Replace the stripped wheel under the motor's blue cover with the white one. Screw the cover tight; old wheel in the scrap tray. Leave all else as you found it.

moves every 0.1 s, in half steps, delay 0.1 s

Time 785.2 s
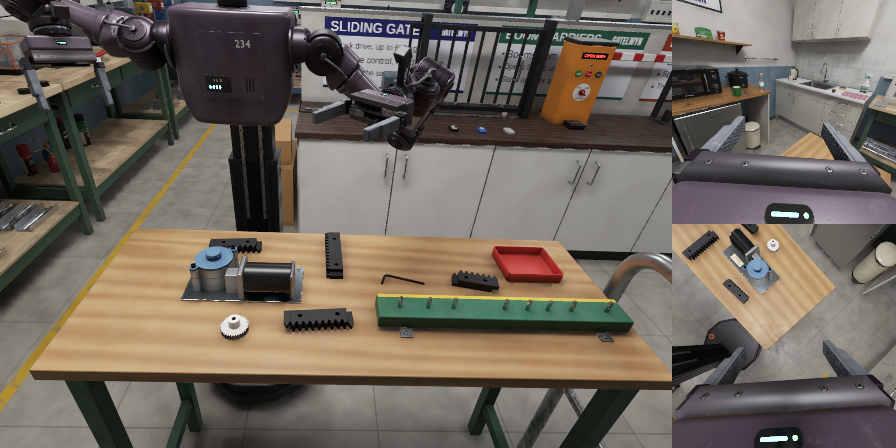C533 R374564450525592468439490421110e313523529 L505554408428509431431503572110e554591517

R500500503500500500460 L500500503500500500460
R499500501500500500460 L493502502503500500460
R499500501500500500460 L483504501506502500460
L469510504510504498500
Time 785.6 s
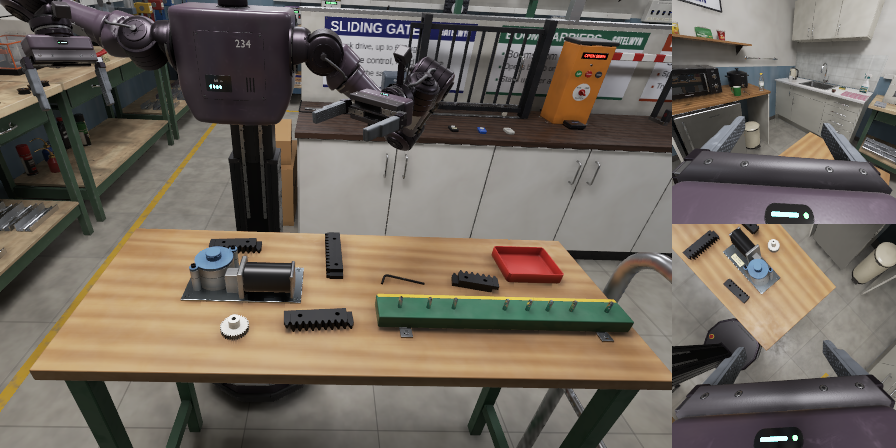C533 R374564451525591468439489421110e313523529 L504554408428510431431502573110e555591516

L461516507517504497460
R499498504500500500460 L452520508521504495460
R500498503500500500460 L447524511524504495460
R499500501500500500460 L447530513525504493500
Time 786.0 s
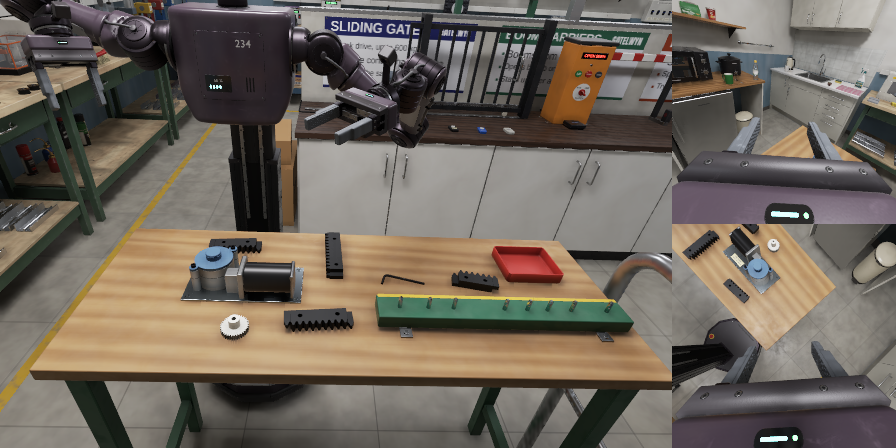C533 R374564451525592468439489421070e313522529 L496558409426519435433495574060e557588514

R499500501500500500463 L453532516524502492500
L457534517524500489500
L464536518525498488500
L471540520525496488500
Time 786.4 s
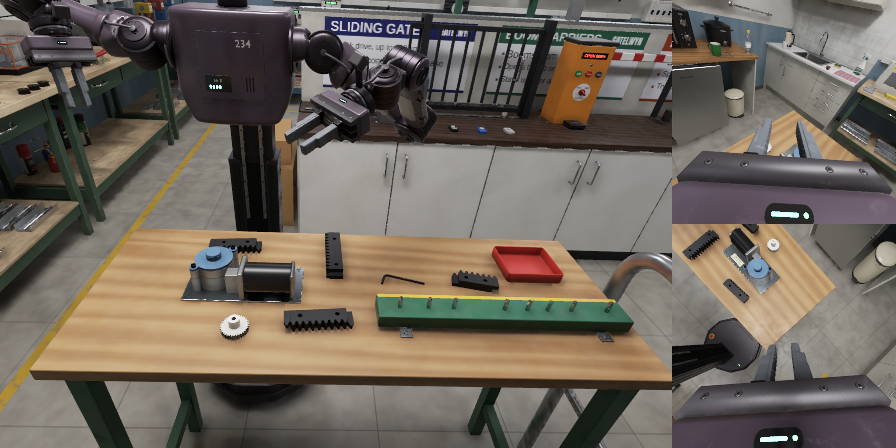C533 R374564451525592469439490421019e313522529 L485565411427535441434485574035e560582509

L477542519524494486500
L484544518525492485500e504480469
L491546516523490484500e502480466
L496546516523488484500e507474474
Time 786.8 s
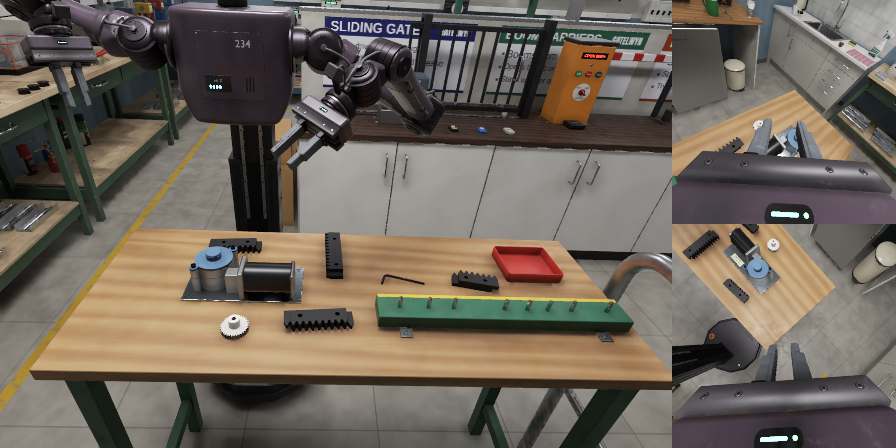C533 R374564451525592469439490421019e313522529 L480575415434553447429479567035e563575503

L503546517521486484500e508466477
L510546515521484484500e505466474
L515546514521482484500e502474474
L523546510519480482500e499478475
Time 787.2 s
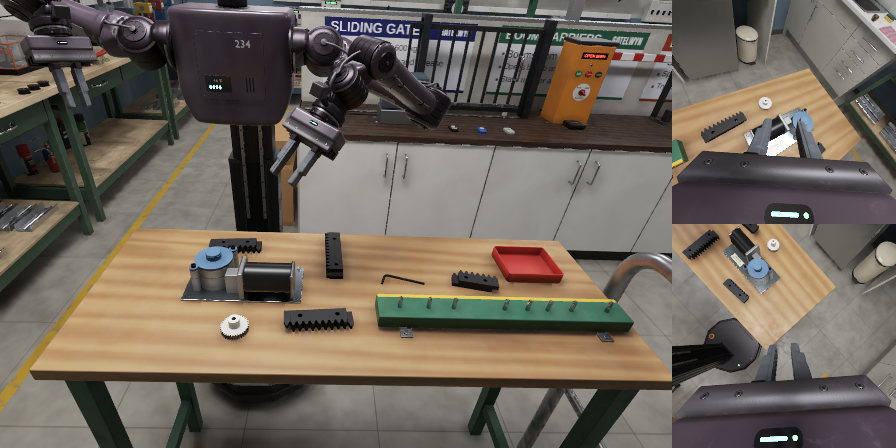C533 R374564451525592469439490421019e313522529 L480587418450571451418478553035e564567496

L527544512516480482500e496480475
L533540511516478482500e498482476
L537538510515476484500e495486479
L540538510515474484500e499474480
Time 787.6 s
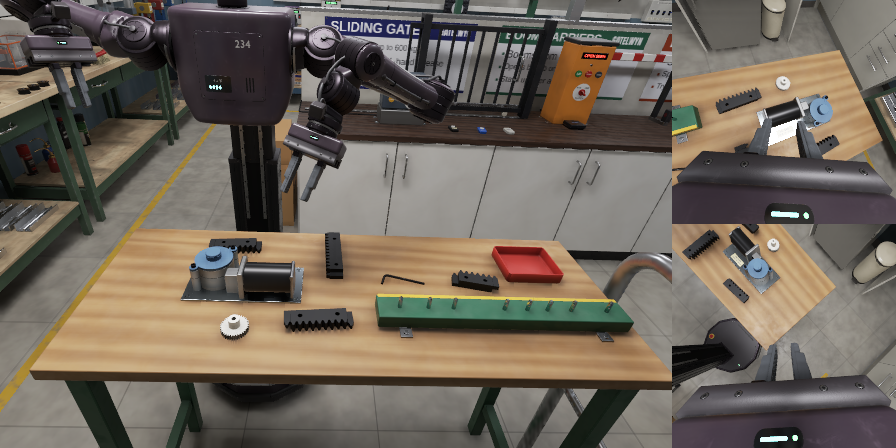C533 R374564451525592469439490421019e313522529 L487596420468583454408484536035e564563492

L541538511515474484500e504458481
L546532510512472484500e505450486
L546530512511472485500e501452487
L543526512509474487500e504456490
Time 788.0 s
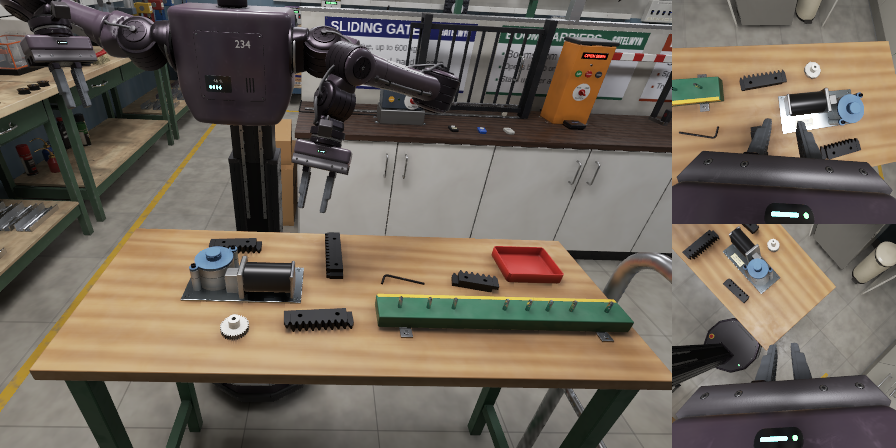C533 R374564451525592469439490421019e313522529 L495604421485589458402492518035e565555490

L536520511507478490500e502460491
L527514509507484493500e498474490
L517508508504490496500e500484494
L509504505
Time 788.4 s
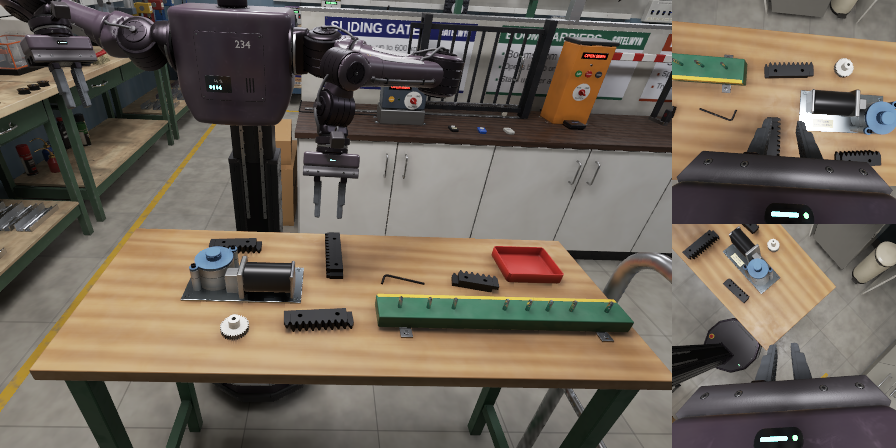C533 R374564451525592469439490421019e313522529 L503608423499593462400499500035e565546488

hold
hold
hold
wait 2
R499498507 L497498503
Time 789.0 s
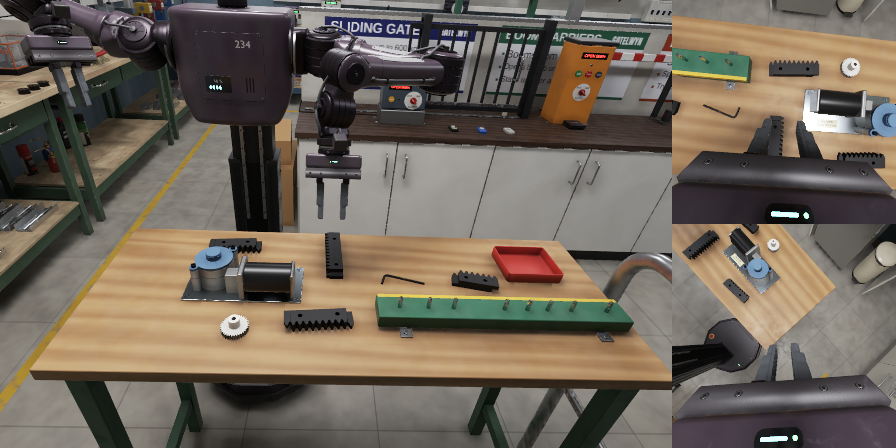C533 R374564451525592469439490421019e313522529 L504609423500593462400500499035e565546489

hold
L499498504
hold
hold
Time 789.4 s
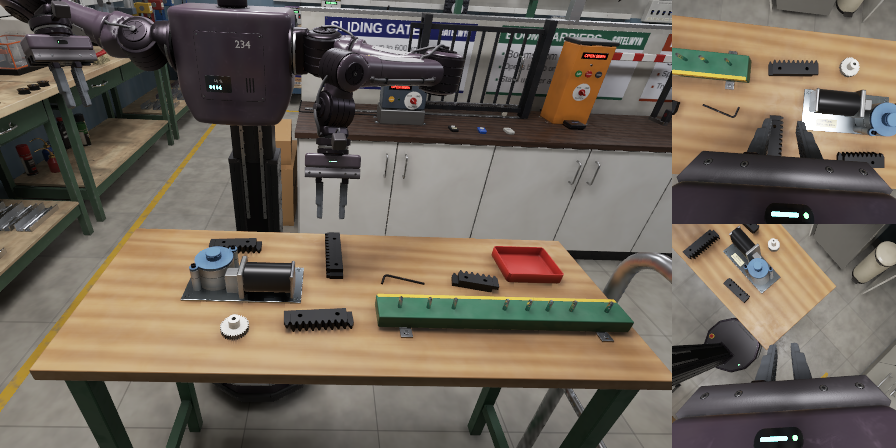C533 R374564451525592469439490421019e313523530 L504609424500593462400500499035e565546488

hold
R501500501499502499500
R503500500500504497500
R504500498503506494500
R507500498504510490500
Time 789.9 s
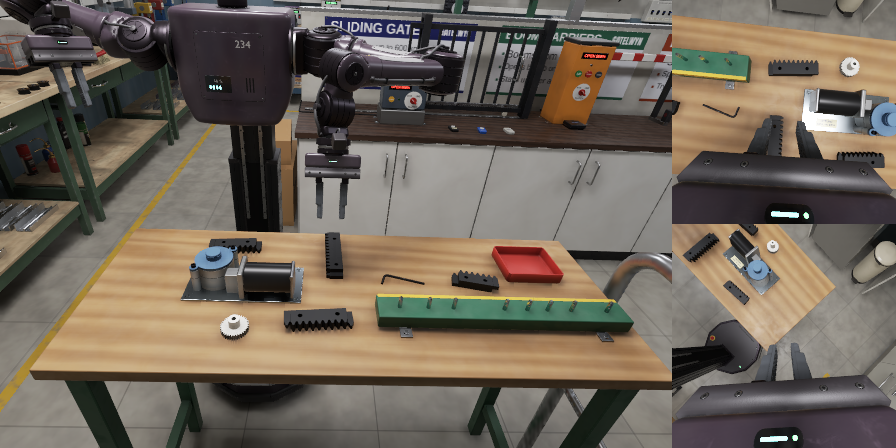C533 R374564451526591468438491422019e312523529 L504609424500593462400500499035e565546488

R510500495505514486500
R512500492506518481500
R515500490509522478500
R517500488512524475500
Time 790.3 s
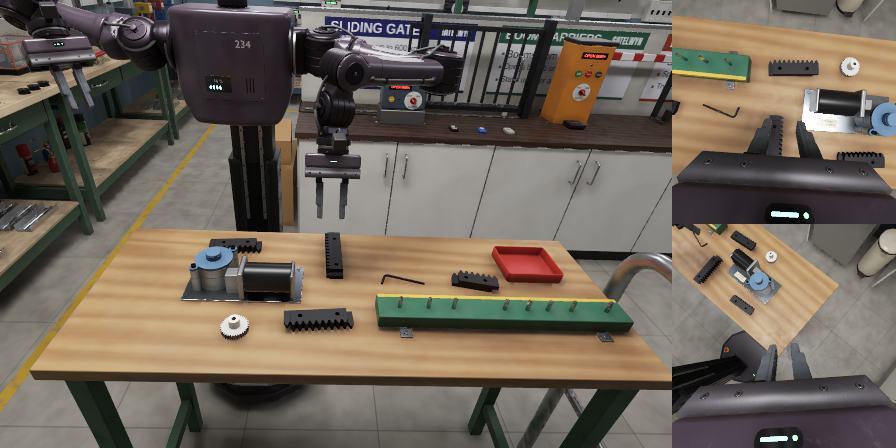C533 R377564449533589469428502430019e311527527 L504609424500593462400499499035e565546488

R522502488514526473500
R526502486517528472500e492532468
R528504485522530471500e493536461
R533504482524532468500e496540458
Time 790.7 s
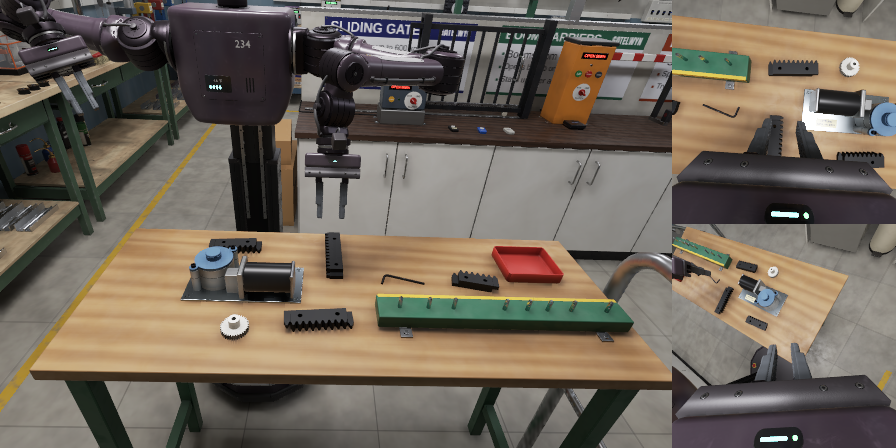C533 R382565445545585472419526448019e310533522 L504609424500593462400500499035e565546488

R537504480527534468500
R542506481533534468500
R546506483537534469500e503544443
R552506482541534470500e506542437
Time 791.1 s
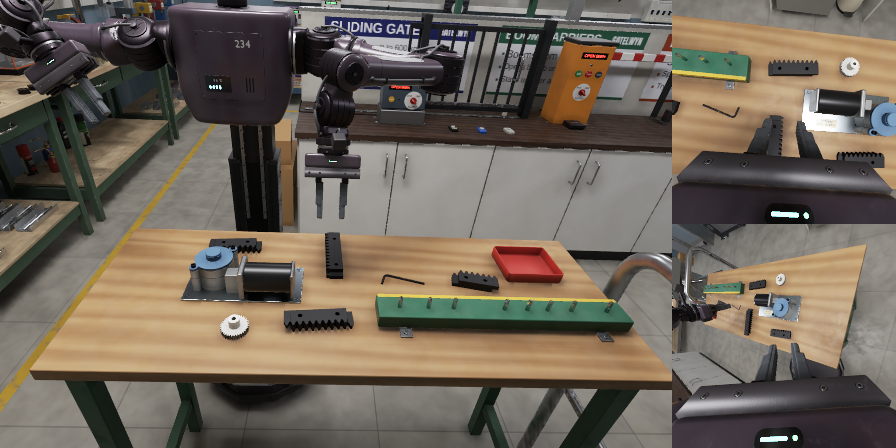C533 R390566440559578478419555479019e309540513 L504609424500593462400500499035e565546488

R556508481546534471500e509534435
R563510482550534475500e516528430
R567512486552532480500e521528430
R570514489555532482500e524522430
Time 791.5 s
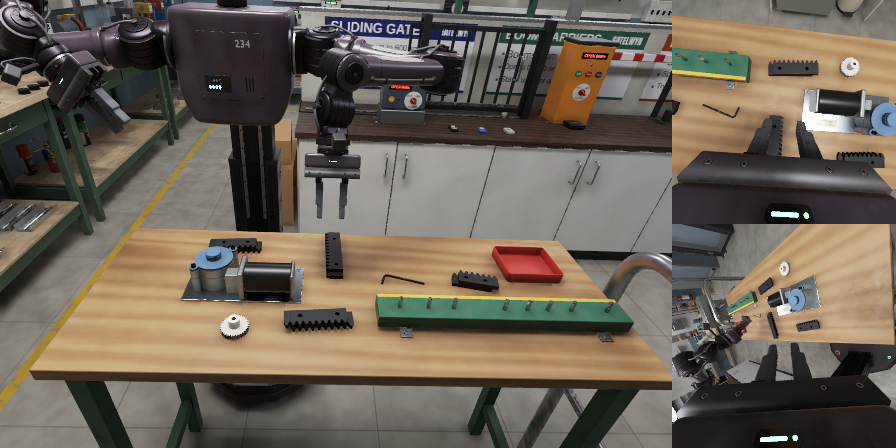C533 R403569435570571488432570522019e311548500 L504609424500593462400500499035e565546488

R573516491559532486500e530516427
R576518494559532492500e535514426
R578520498559530498500e540506428
R578524504560530503500e544498426
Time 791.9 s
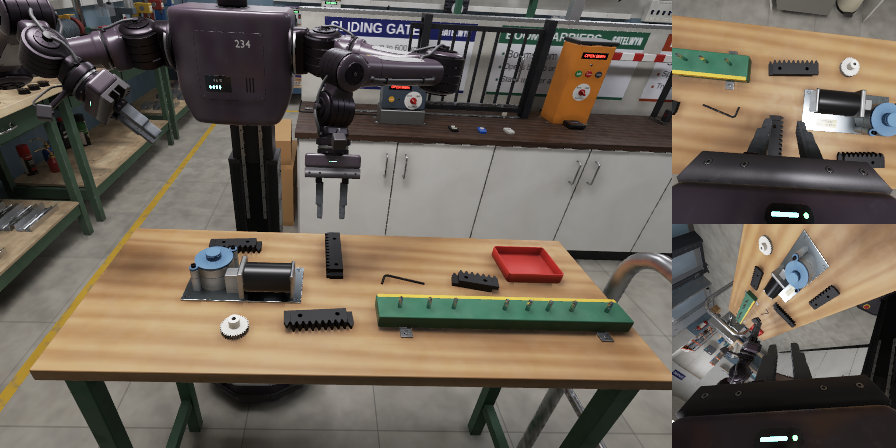C533 R420573433574567502449555566019e318552484 L504609424500593462400500499035e565546488

R578528507558532510500e550494429
R577532511557532515500e554490430
R571536514555532521500e557482436
R564540516552534526500e560478441
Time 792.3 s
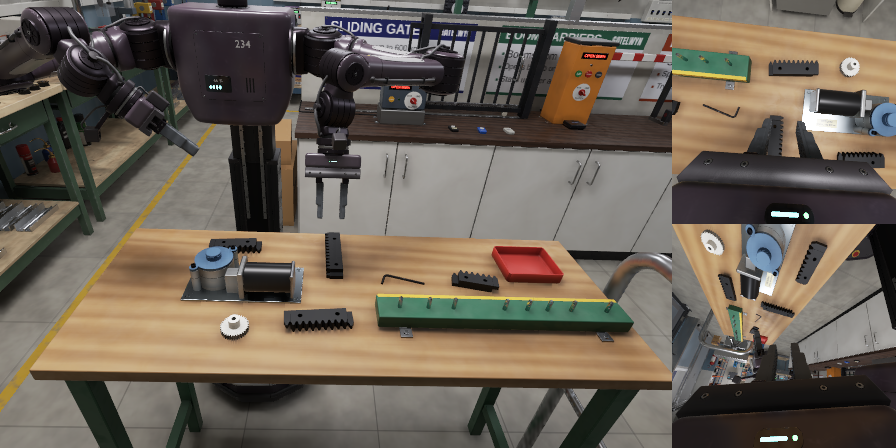C533 R439581435569570517467509594019e331550465 L504609424500593462400500499035e565546488

R560542515548536528500e560472444
R553546516542538531500e560472450
R545548517538538535500e565470454
R537552513533540538500e566466458
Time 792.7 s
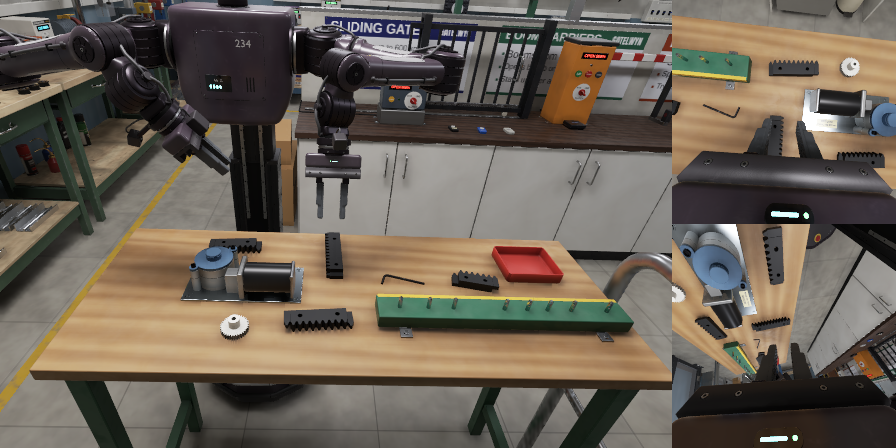C533 R450590437559577524493476597019e341545456 L504609424500593462400499499035e565546489

R529552507527542539500e564462466
R520550505521542539500e564464472 L499498501
R513548501516542536500e563462479
R506548497511542535500e559464484
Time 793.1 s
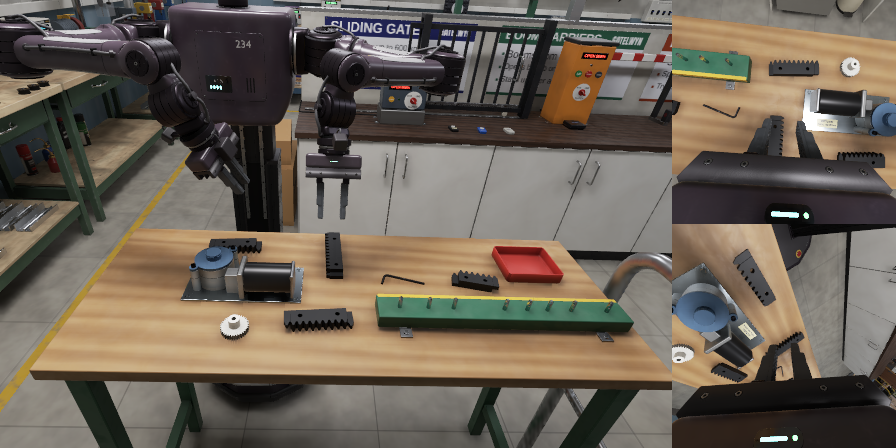C533 R457602438542588524532461586019e356537449 L504609424500593462400499499035e565546489

R498544493507542534500e558466488
R492540488503542532500e559464492
R490536485498540531500e552472494
R488530481497538527500e549474497
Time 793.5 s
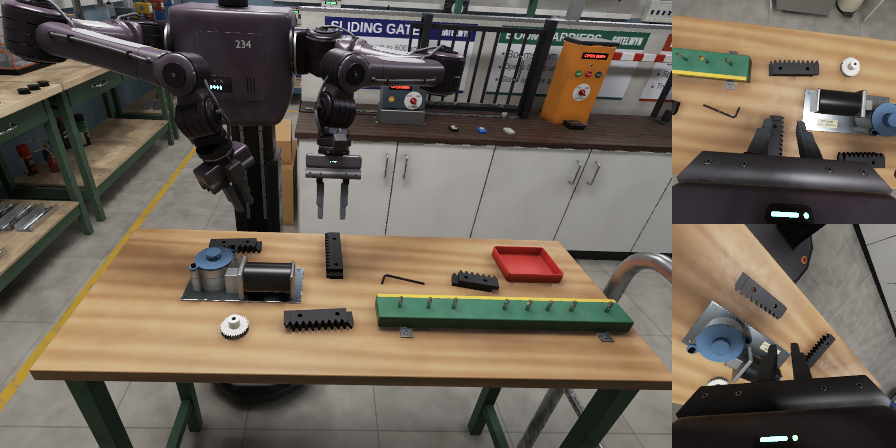C533 R456612436525595518566470569019e368529446 L504609424500593462400499499035e565546488

R485526481494536524500e547474500
R484522479492532520500e543478501
R484518479492528517500e538480503
R484514479491526516500e534478504
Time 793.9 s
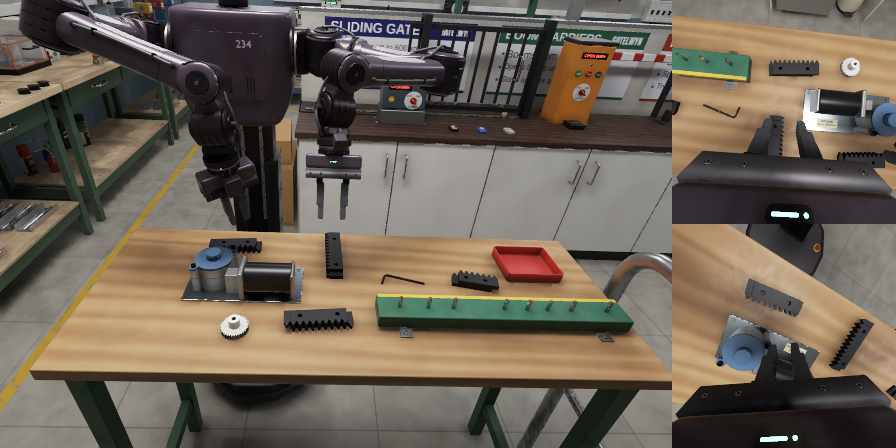C533 R453618430509599508587488547019e380522446 L504609424500593462400499499035e565546488

R485510481491522513500e531484504
R488506483493518510500e524488503
R490504488495514509500e520494502
R491502492495510506500e516496501
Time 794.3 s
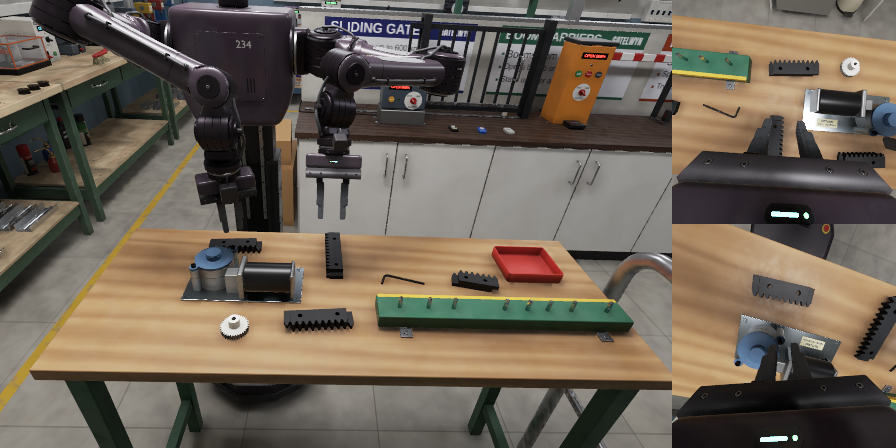C533 R451620426501600502594498534019e385519447 L504609424500593462400499499035e565546488

R493502496497506503500e510498501
R496500499499504501500
hold
hold
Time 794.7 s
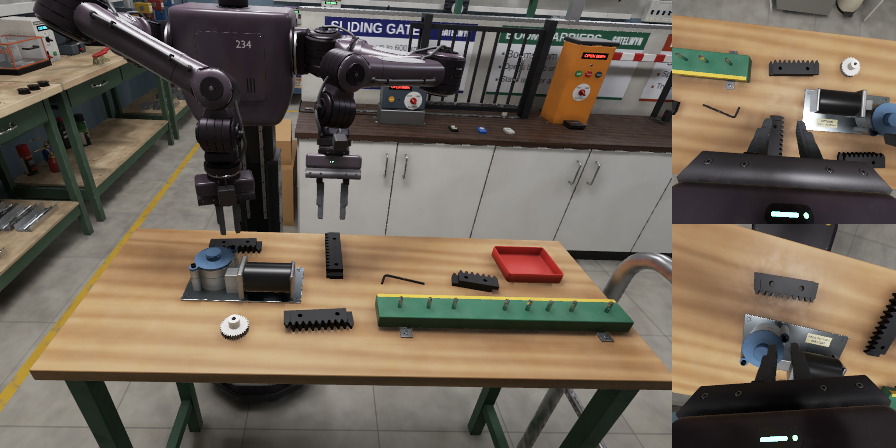C533 R450621425500600500595500531019e386519447 L504609424500593462400499499035e565546488

hold
hold
R497498503
hold
R496498502
hold
R497498503
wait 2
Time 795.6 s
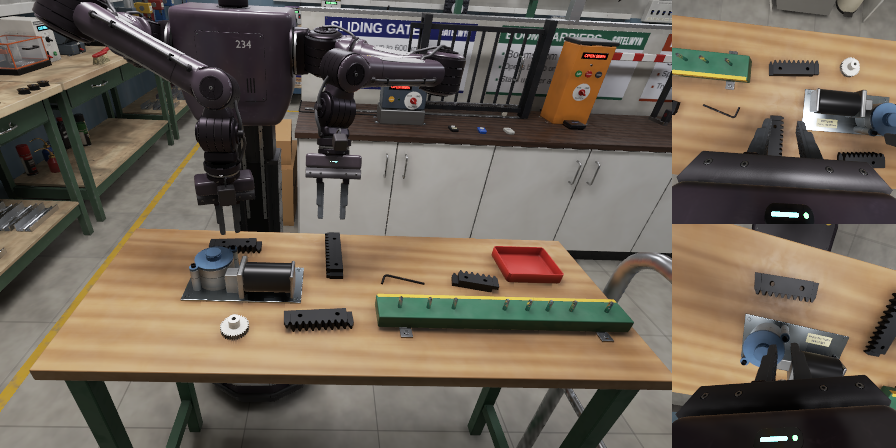C533 R450620425500600500595500531019e386519447 L504609424500593462400499499035e565546488

R497502503
R499508501
R499516501
R499522501499498499500
R499526504
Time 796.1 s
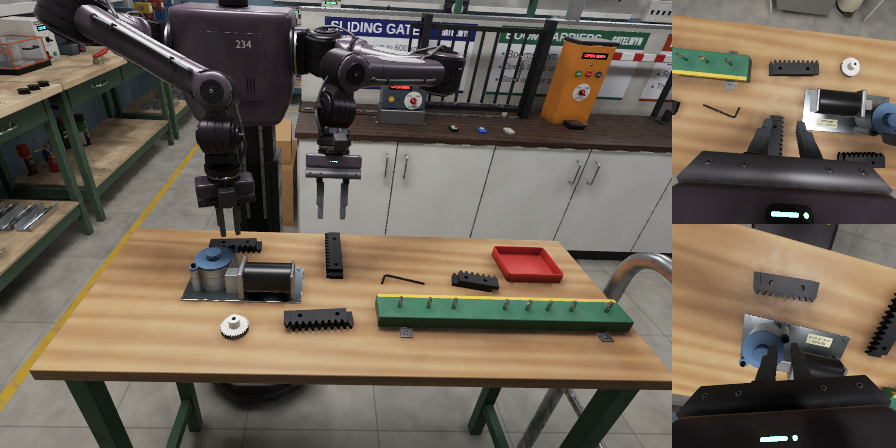C533 R450622425500600500595500531019e386520447 L504609424500593462400499499035e565546488

R499528504
R500526503e502532491
R499522501e500534492
R499516501
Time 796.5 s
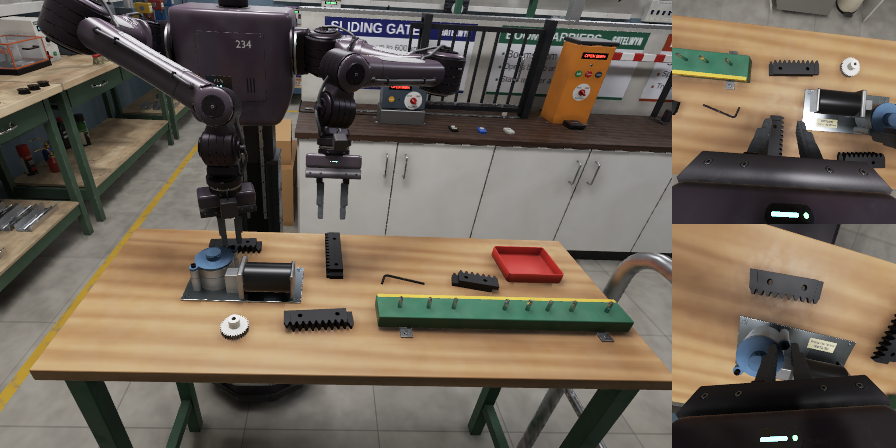C533 R451629425500600500595500532019e386526445 L504609424500593462400499499035e565546488

R499508501
hold
R497500503
R497500503500500500481
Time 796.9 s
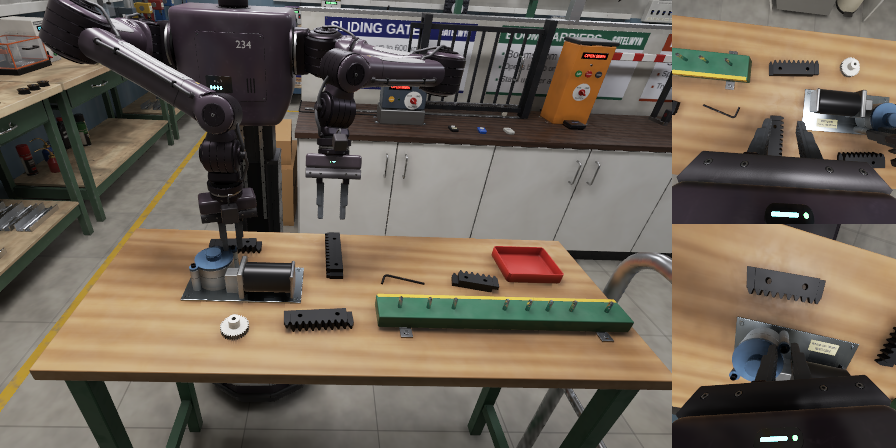C533 R451631425500600500595500532019e387527445 L504609424500593462400499499035e565546488

hold
hold
hold
hold
hold
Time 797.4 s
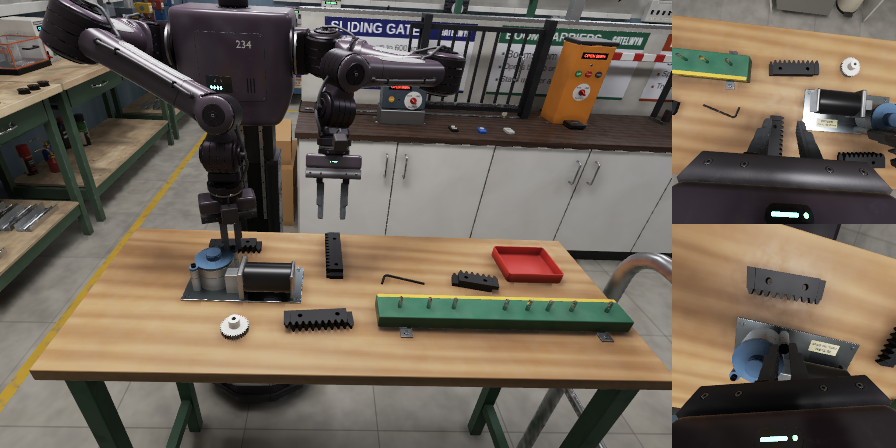C533 R450631425500600500595500532009e387528445 L504609424500593462400499499035e565546488

hold
hold
R499498501499464499500
R499498501499428499500
R499498501500408500500e520472508
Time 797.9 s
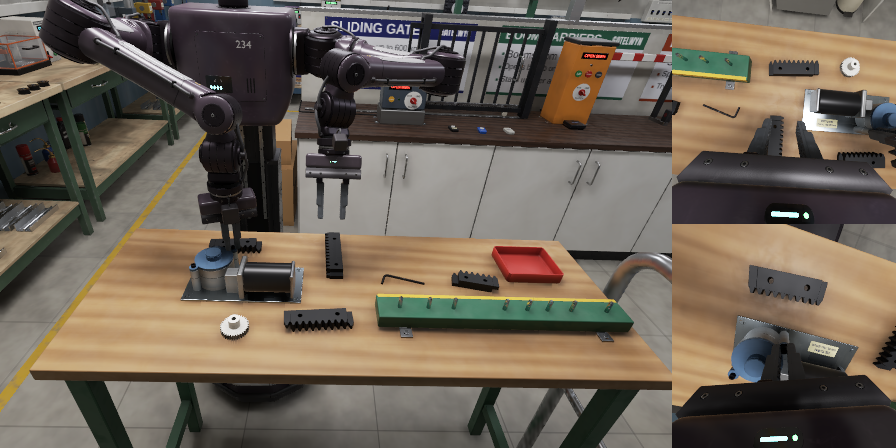C533 R450631425500600500591500542009e387527445 L504609424500593462400499499035e565546488

R497498503499396501500
R497498503499392501500
R497498503500392500500e526468513
R497498503500392500500
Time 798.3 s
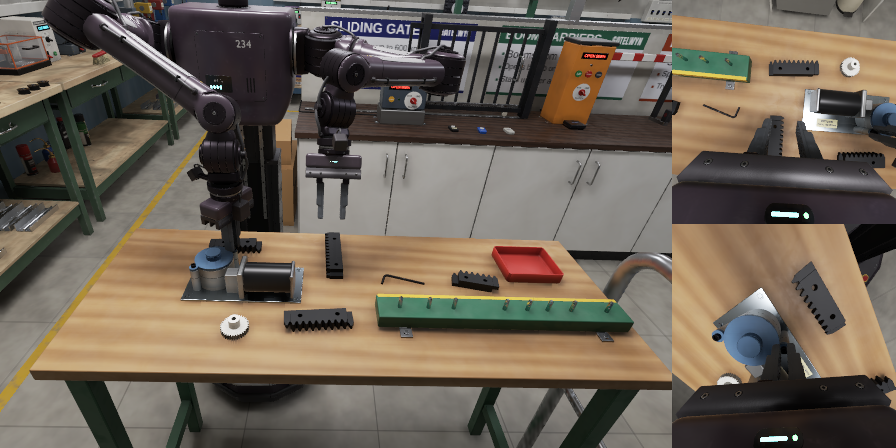C533 R450631425500600500537500593009e390521447 L504609424500593462400499499035e565546488

R497498503499390501500e520480511
R497498503499390501500e512492505
R497498503500392500500e504498501
R497498503500392500500e501502499
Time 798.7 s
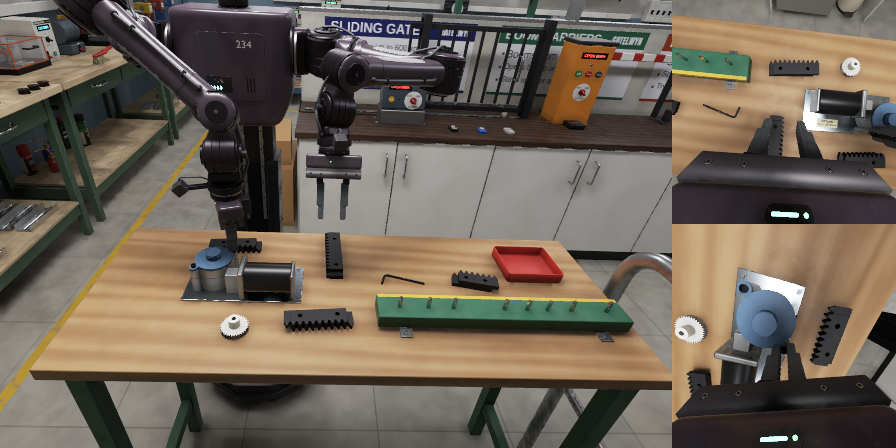C533 R450631425500600500456500590009e394515449 L504609424500593462400499499035e565546488

R497498503500392500500e501504499
R497498503500390500500e503502500
R497498503500390500500e503502500
R497498503500390500500e501504499
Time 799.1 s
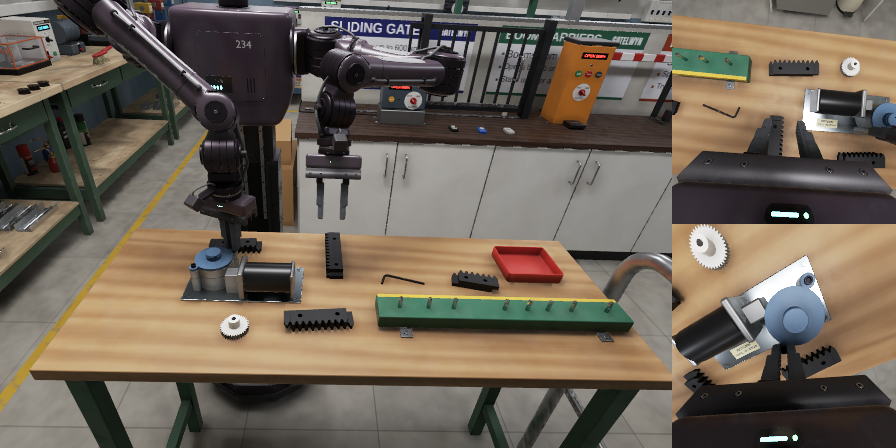C533 R450631425500600500404500528009e394515449 L504609424500593462400499499035e565546488

R497498503500390500500e501504499
R497498503500392500500e506502500
R497498503500392500500e506502500
R497498503500390500500e501504499
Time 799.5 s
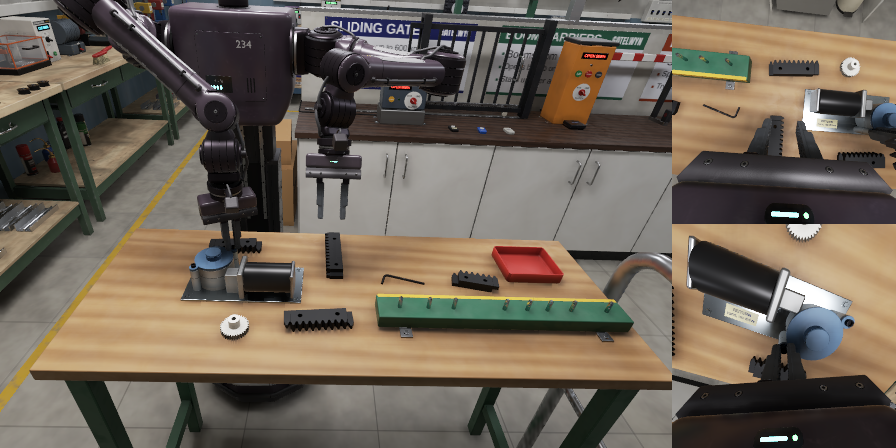C533 R450631425500600500414500448009e394515449 L504609424500593462400499499035e565546488

R497498503500390500500e501504499
R497498503500392500500e503502500
R497498503500392500500e506502500
R497498503500390500500e501504499
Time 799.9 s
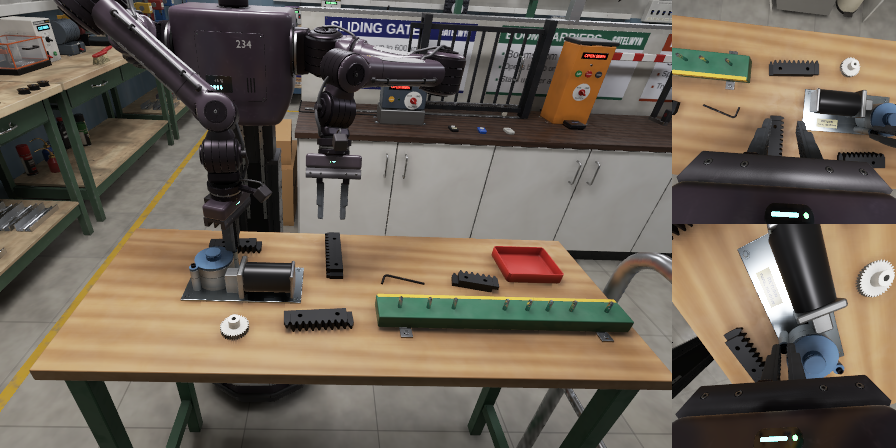C533 R451631425500600500491500400009e394515449 L504609424500593462400499499035e565546488

R497498503500390500500e501504499
R497498503500390500500e503502500
R497498503500392500510e507500501
R497498503499402499500
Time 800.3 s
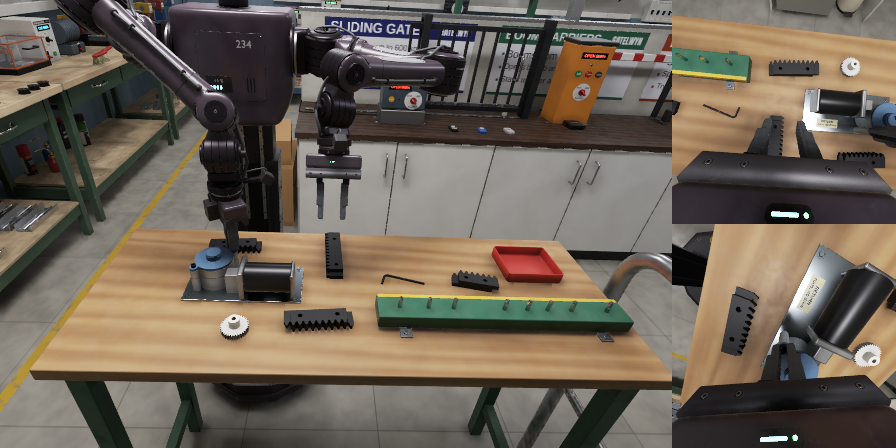C533 R450631425500600500568500427009e394515450 L504609424500593462400499499035e565546488

R497498503499420499500
R497498503499452501500
R500498503500490500500
R500498500500532500500
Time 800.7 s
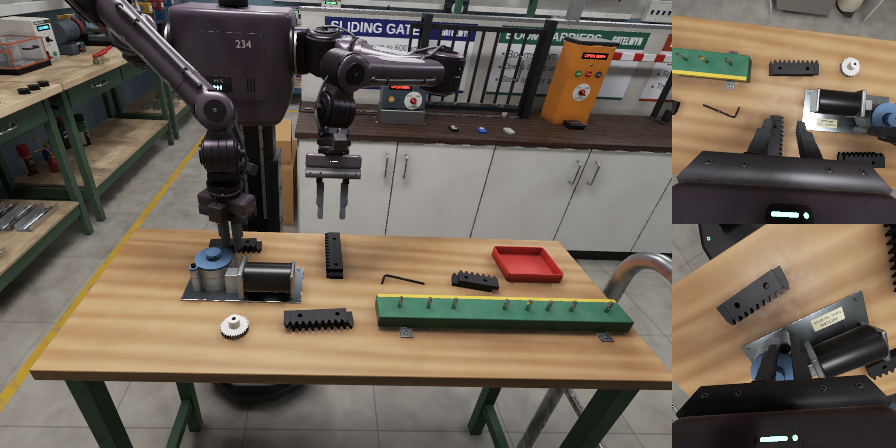C533 R450631426500600499594500467019e397512451 L504609424500593462400499499035e565546488

R497498500500568500500
R497498503500592500500
R497498503500604500500
R499500501500608500500
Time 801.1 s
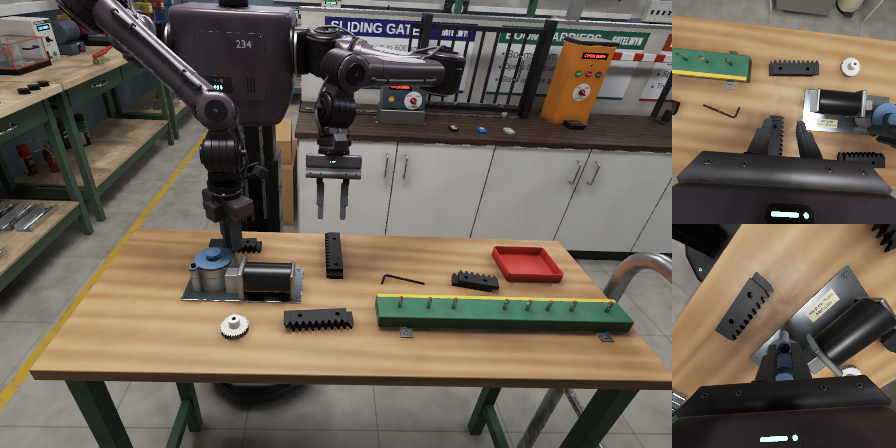C533 R450631425500600500563500422019e392517448 L504609423500593462400499499035e565546488

R499500501500608500500
R497498503500610500500
R497498503499610499500
R499500501499610499500
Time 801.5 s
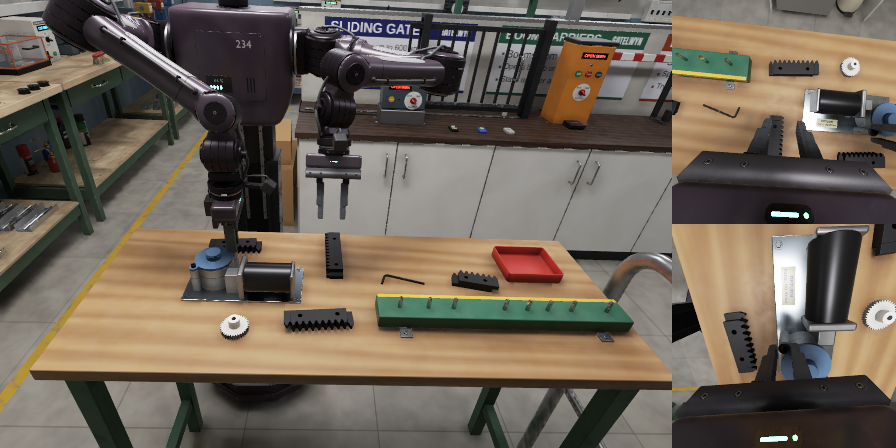C533 R450631425500600500496500400019e389523446 L504609424500593462400499499035e565546488

R499500501500608500500
R497498503500608500500
R497498503500610500500
R499498501500608500500e493526496
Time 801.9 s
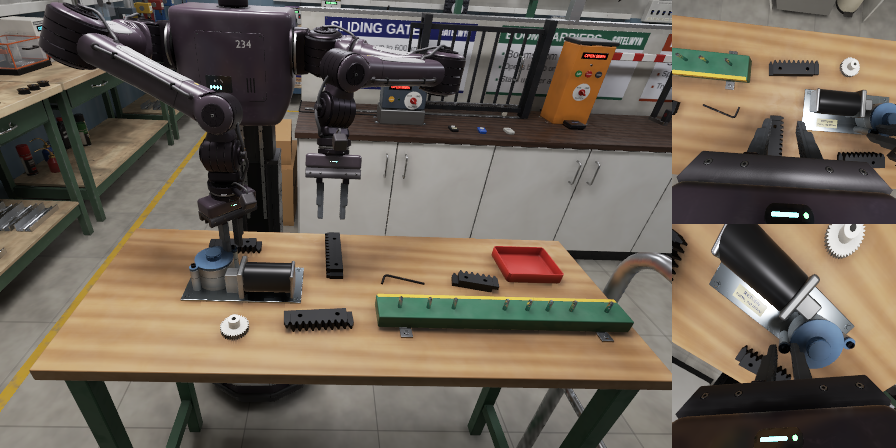C533 R450631425500600500423500436019e385531444 L504609424500593462400499499035e565546488

R499500501499608499500e501510499
R499500501499608499500e503502500
R497498503500610500500e503500500
R497498503501610499500e503504500
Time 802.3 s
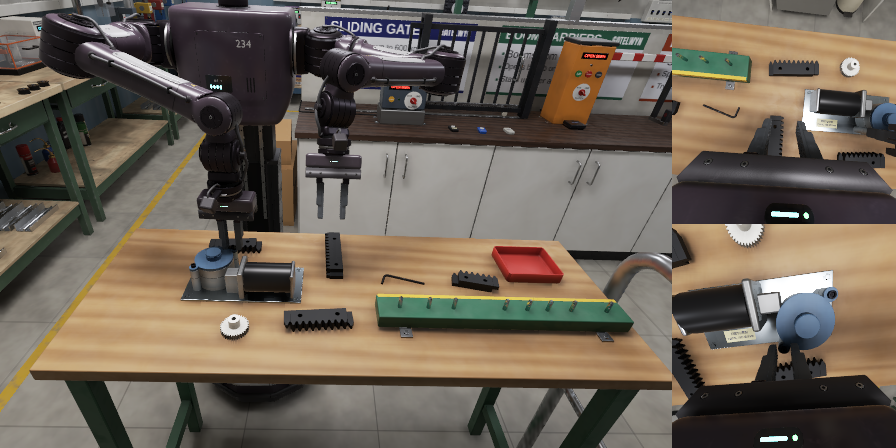C533 R450631425500600499403500524019e384534444 L504609424500593462400499499035e565546488

R499498501501608499500e503502500
R497500503500608500500e503498500
R499498501500608500500e506500500
R500498503500610500500e506500500
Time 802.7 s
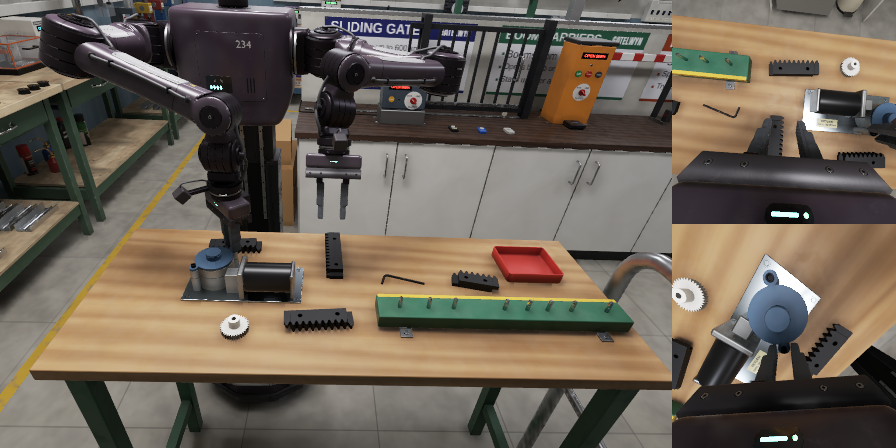C533 R450631425500600500452500588019e384534444 L504609423500593462400499499035e565546488

R499498504500610500500e506504500
R497498503500608500500e503500500
R497500503500608500500e503502500
R499498501500610500500e503500500
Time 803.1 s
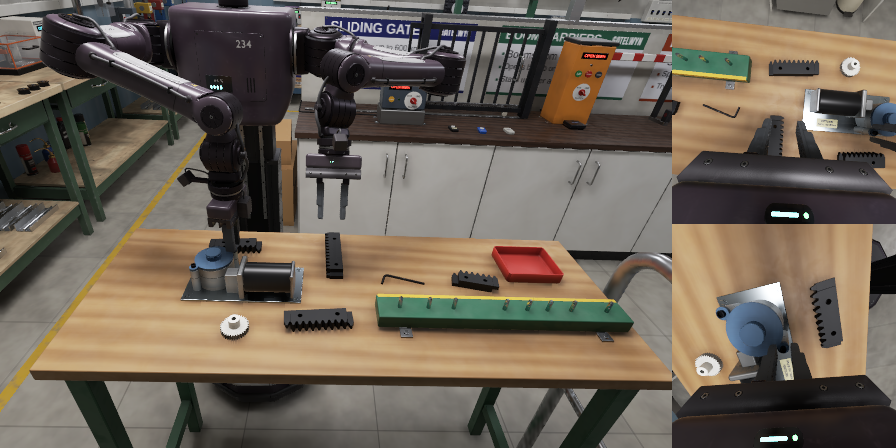C533 R450631425500600500533500594019e384534444 L504609424500593462400499499035e565546488

R499498501501608499481
R499498501499598499500e494522497
R496500502500582500500
R497498503500548500500
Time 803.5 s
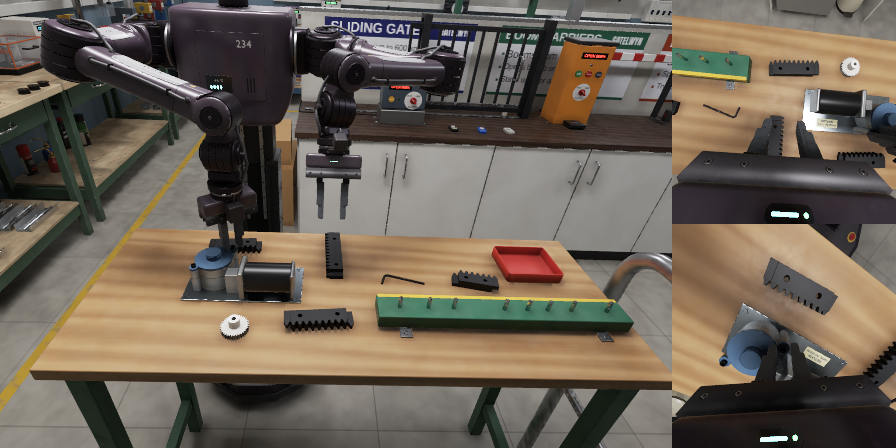C533 R451631425500600499589500545019e383537443 L504609424500593462400499499035e565546488

hold
hold
hold
hold
hold
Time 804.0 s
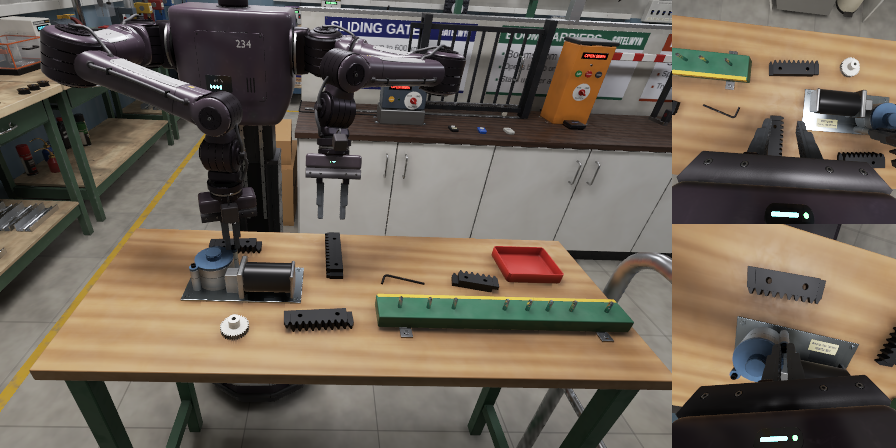C533 R450631425500600499595500532008e383538443 L504609424500593462400499499035e565546488

R497500503500466500500
R497500503500430500500e511478502
R497500503500408500500
R497500503500396500500
